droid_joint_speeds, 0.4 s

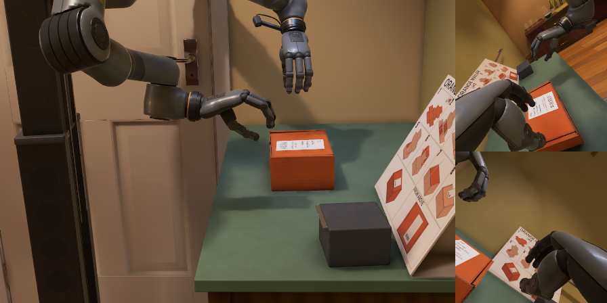R joints -7 55 -64 128 110 74 -77, 376 -166 174, 70 -8 -71, 71 -8 70, 30, tips 17 23 123, 26 69 125, 6 70 125, -15 69 121. L joints 42 58 -62 109 91 -48 -40, 478 89 210, -5 -4 -100, -7 100 -3, 52, tips 17 -12 124, 27 -80 125, 6 -82 125, -16 -81 121. Torso joints 860. Base. Camera 243 -1476 544, 4 95 -31, 100 -6 -4

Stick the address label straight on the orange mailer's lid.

done
